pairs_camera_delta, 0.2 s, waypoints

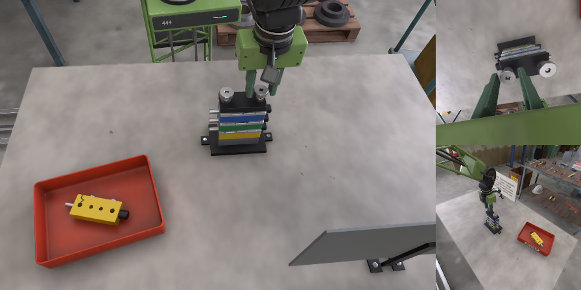R 85 -105 623, -3 53 85, -99 10 -10, 36. Base. Camera 638, 3 -53 -85

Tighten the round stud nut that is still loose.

position x=+0 y=+0 z=-1 rotation rx=-0.1 ry=+2.7 rz=+4.2 grip=-12 | base forward=+0 left=+0 turn_left=+0.0
